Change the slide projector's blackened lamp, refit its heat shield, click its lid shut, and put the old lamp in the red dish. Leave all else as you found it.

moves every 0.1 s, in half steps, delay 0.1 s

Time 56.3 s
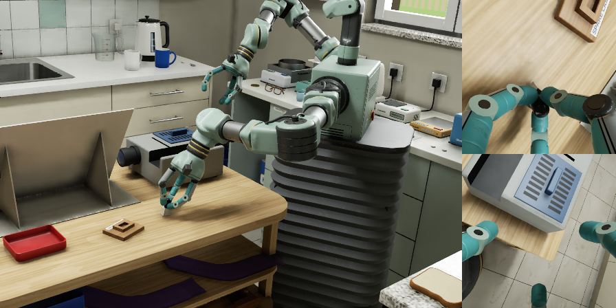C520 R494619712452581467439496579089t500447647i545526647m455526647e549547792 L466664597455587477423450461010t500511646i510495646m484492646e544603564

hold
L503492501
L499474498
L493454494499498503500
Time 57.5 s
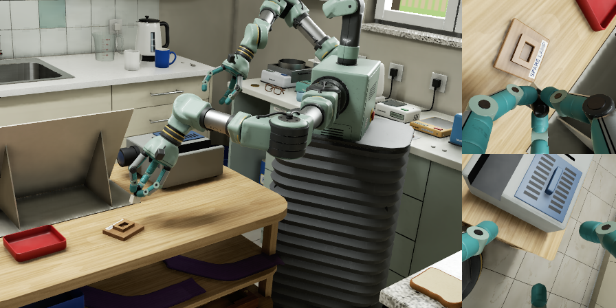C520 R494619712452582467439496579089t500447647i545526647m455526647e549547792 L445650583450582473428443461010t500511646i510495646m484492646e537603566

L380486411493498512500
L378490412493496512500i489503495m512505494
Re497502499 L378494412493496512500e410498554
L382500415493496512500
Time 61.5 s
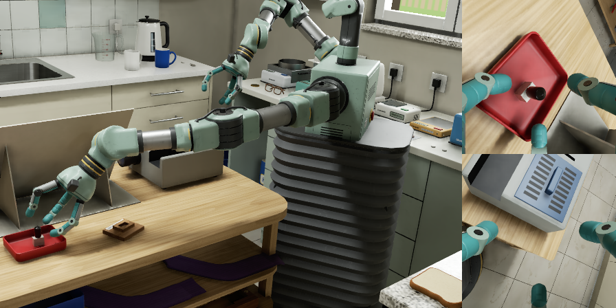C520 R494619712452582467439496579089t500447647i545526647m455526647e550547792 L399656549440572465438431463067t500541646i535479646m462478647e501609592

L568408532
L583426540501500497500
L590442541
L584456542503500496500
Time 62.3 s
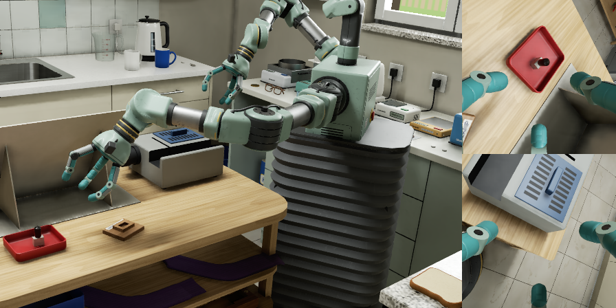C520 R494619712452582467439496579089t500447647i545526647m455526647e550547792 L419638558442574465436433462070t500543646i537479646m463478647e523601573

hold
hold
hold
hold
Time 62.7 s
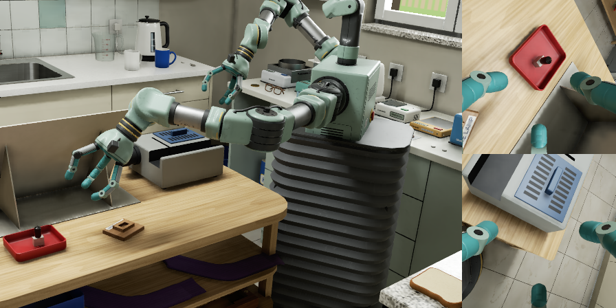C520 R494619712452582467439496579089t500447647i545526647m455526647e550547792 L420638559442574466436433462070t500543646i537479646m463478647e524601573

hold
hold
hold
hold
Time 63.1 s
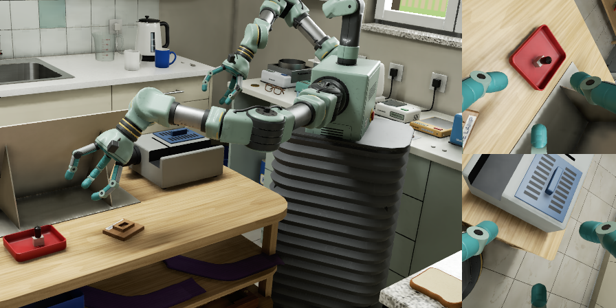C520 R494619712452582467439496579089t500447647i545526647m455526647e550547792 L420638559442574466436433462070t500543646i537479646m463478647e524601573

done
